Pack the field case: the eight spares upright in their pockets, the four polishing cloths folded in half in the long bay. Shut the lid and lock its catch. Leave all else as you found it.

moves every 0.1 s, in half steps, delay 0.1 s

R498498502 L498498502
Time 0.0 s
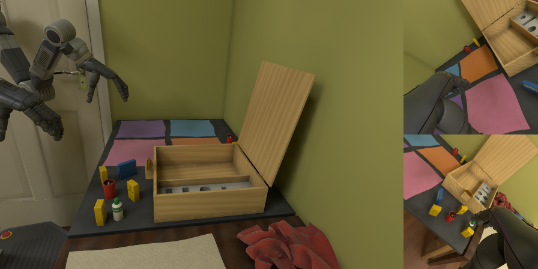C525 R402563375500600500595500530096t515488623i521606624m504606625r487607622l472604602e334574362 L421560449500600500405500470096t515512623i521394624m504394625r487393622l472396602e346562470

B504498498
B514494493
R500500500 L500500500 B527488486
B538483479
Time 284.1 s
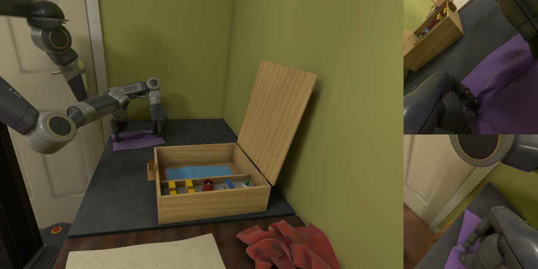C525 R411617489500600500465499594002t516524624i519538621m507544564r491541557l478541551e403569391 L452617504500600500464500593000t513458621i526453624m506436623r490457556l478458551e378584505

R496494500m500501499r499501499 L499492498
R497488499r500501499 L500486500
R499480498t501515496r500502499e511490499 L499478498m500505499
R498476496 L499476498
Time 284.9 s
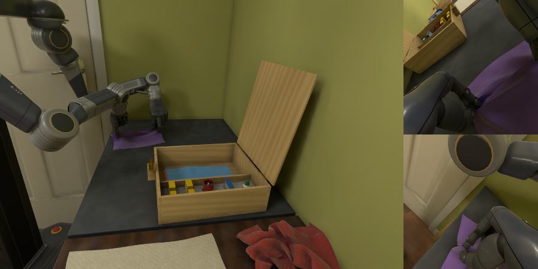C525 R411611489500600500464500593001t515525624i519539621m507545563r490543556l478542551e406567391 L452610504500600500464500593000t512456621i526453624m506437623r490457556l478458551e379583506

R497488499 L499488498
R496494497 L499492498
hold
hold
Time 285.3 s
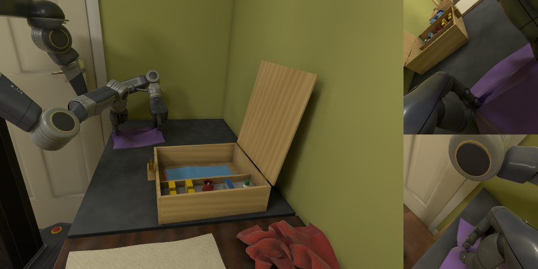C525 R411608489500600500464500593001t515525624i519539621m507545563r490543556l478542551e406566391 L452608504500600500464500593000t512456621i526453624m506437623r490457556l478458551e379583507

hold
R499490498 L499488498
R499478498 L499476498
R498466496 L499462498
R498458496 L499454498
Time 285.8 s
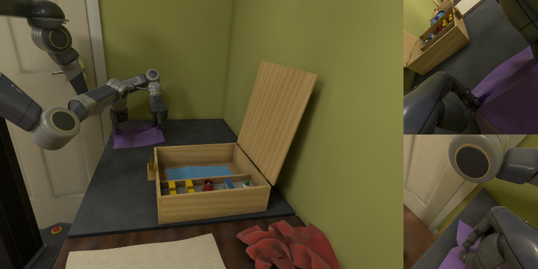C525 R411606489500600500464500593001t515525624i519539621m507545563r490543556l478542551e407566391 L453606504500600500464500593000t512456621i526453624m506437623r490457556l478458551e380582507

R500456496 L503450494
R503456494 L507450487
R508458489500502500500 L513454482500502500500e523484522
R510460486500504500500 L518460475500504500500e524480528
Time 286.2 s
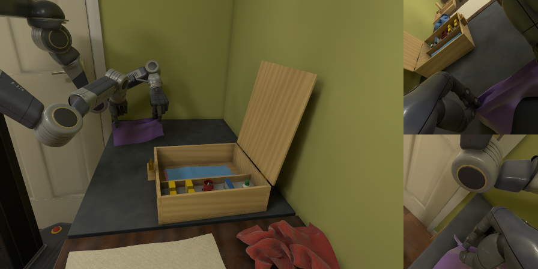C525 R412597488500600500464500593001t515525624i519539621m507545563r490543556l478542551e409563391 L453596503500600500464500593000t512456621i526453624m506437623r490457556l478458551e384580510

R515466481500504500500 L523466470500504500500e526478527
R519468476500504500500 L525472466500504500500e528478519
R523470475500506500500 L527474466500506500500
R523472475500506500500 L528476463
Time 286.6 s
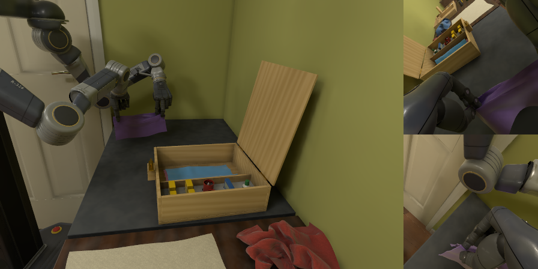C525 R416590484500600500467500594001t515526624i519539621m507545563r490543556l478542551e412561389 L458588497500600500467500594000t512456621i526453624m506437623r490457556l478458551e389576515

R525476474498504501500 L529476465500504500500
R525476474500504500500 L527476466499506498500
R526476475500506500500 L529476465499506498500
R528478476500506500500 L530478466500504500500
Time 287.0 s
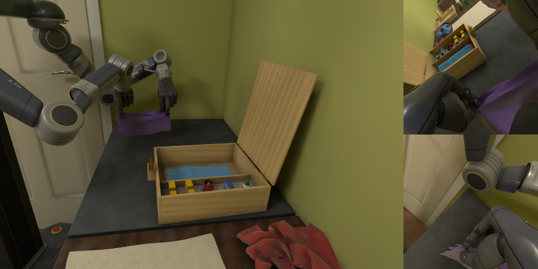C525 R422584479500600500471500596001t515525624i519539621m507545563r490543556l478542551e413560385 L465583490500600500471500596000t512456621i526453624m506437623r490457556l478458551e397572516

R530482475500506500500e512486485 L533482467500504500500
R530484475 L534486466500504500500
R533484476500504500500 L534486466499504498500
R533486476500506500500 L535486468499506498500
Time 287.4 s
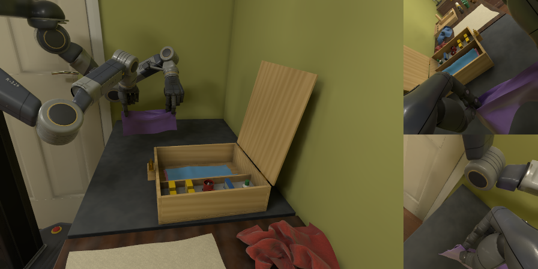C525 R429580474500600500474500597001t515525624i519539621m507545563r490543556l478542551e415557382 L473580482499600500475500597000t512456621i526453624m506437623r490457556l478458551e405567515

R534488478500506500500 L535486468
R534488478500504500500 L535488468502504499500
R534488478499504498500 L535488468502506499500
R533488476499506498500 L535488468
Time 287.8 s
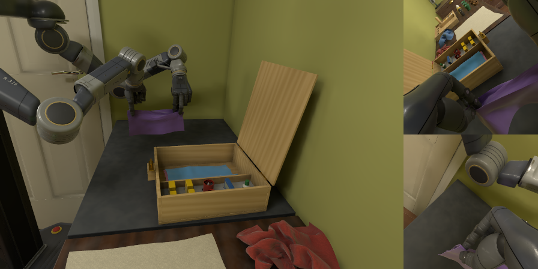C525 R437577469500600500478500598001t515525624i519539621m507545563r490543556l478542551e417556380 L481577475500600500478500598000t512456621i526453624m506437623r490457556l478458551e412562512

R526490480 L527490474499504498500
R518492486500502500500 L519492481
R508494494 L509494491
hold
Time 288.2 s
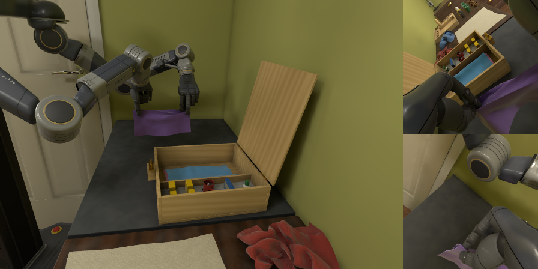C525 R443575466500600500481500598001t515526624i519539621m507545563r490543556l478542551e418554378 L487575470500600500481500598000t512456621i526453624m506437623r490457556l478458551e418557509

L497498499
hold
hold
hold
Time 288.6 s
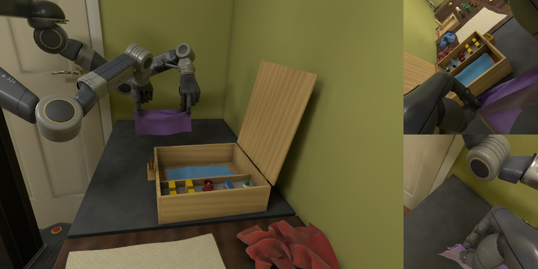C525 R444575465500600500481500598001t515526624i519539621m507545563r490543556l478542551e418554378 L488575470500600500481500598000t512456621i526453624m506437623r490457556l478458551e419556509

hold
hold
hold
hold
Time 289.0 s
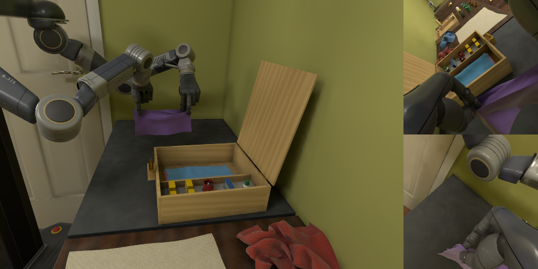C525 R444575465500600500481500598001t515526624i519539621m507545563r490543556l478542551e418554378 L488575470500600500481500598000t512456621i526453624m506437623r490457556l478458551e419557509

hold
hold
B506500500
B517500500
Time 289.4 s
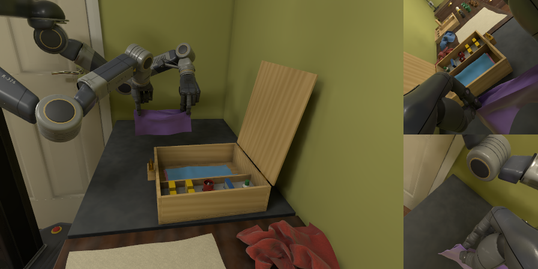C525 R444575465500600500481500598001t515526624i519539621m507545563r490543556l478542551e418554378 L488575470500600500481500598000t512456621i526453624m506437623r490457556l478458551e419557509

B530500500
B539500500
B543500500
B543500500
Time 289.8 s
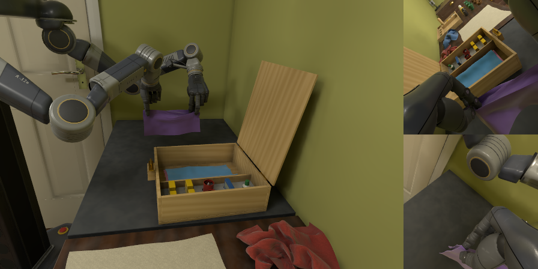C525 R455575464500600500481500598001t515526624i519539621m507545563r490543556l478542551e430554377 L499575469500600500481500598000t512456621i526453624m506437623r490457556l478458551e430556508

B538500500
B529500500
B516500500
hold
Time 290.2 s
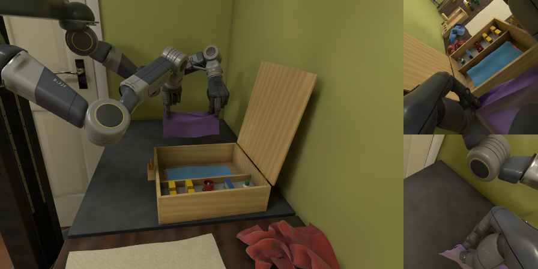C525 R472575463500600500481500598001t515525624i519539621m507545563r490543556l478542551e446554376 L517575467500600500481500598000t512456621i526453624m506437623r490457556l478458551e447557506

hold
hold
hold
hold
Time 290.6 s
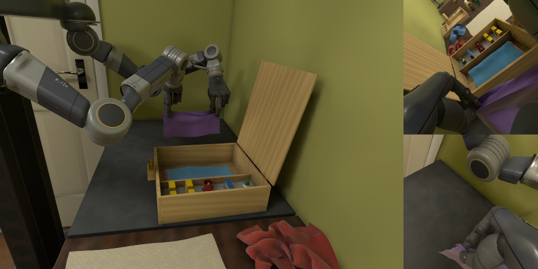C525 R472575463500600500481500598001t515526624i519539621m507545563r490543556l478542551e447554376 L516574467501600500481500598000t512456621i526453624m506437623r490457556l478458551e448557506

hold
hold
hold
hold
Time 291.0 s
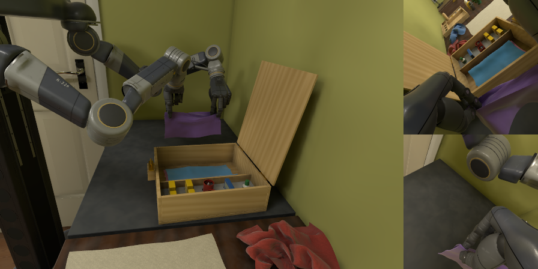C525 R473575463500600500481500598001t515525624i519539621m507545563r490543556l478542551e447554376 L517575467500600500481500598000t512456621i526453624m506437623r490457556l478458551e448556506

hold
hold
hold
hold
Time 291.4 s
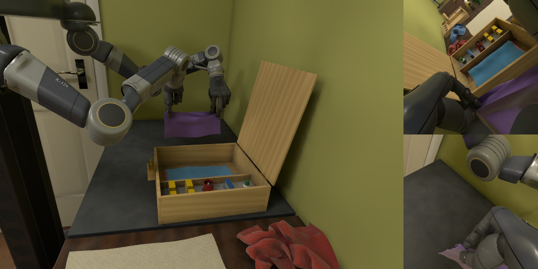C525 R473575463500600500481500598001t515526624i519539621m507545563r490543556l478542551e447554376 L517575467500600500481500598000t512456621i526453624m506437623r490457556l478458551e448557506

hold
hold
hold
hold
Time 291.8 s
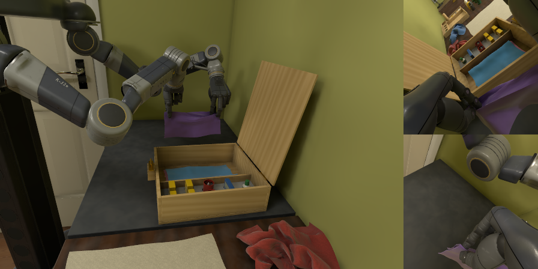C525 R473575463500600500481500598001t515526624i519539621m507545563r490543556l478542551e447554376 L517575467500600500481500598000t512456621i526453624m506437623r490457556l478458551e448557506

hold
hold
hold
hold
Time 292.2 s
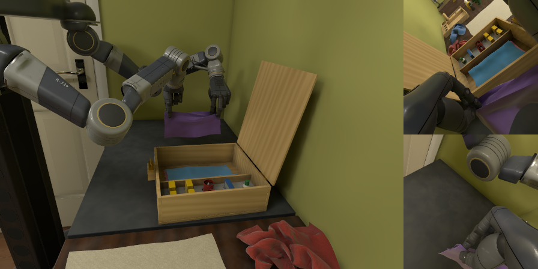C525 R473575463500600500481500598001t515525624i519539621m507545563r490543556l478542551e447554376 L517575467500600500481500598000t512456621i526453624m506437623r490457556l478458551e448557506

hold
hold
hold
hold
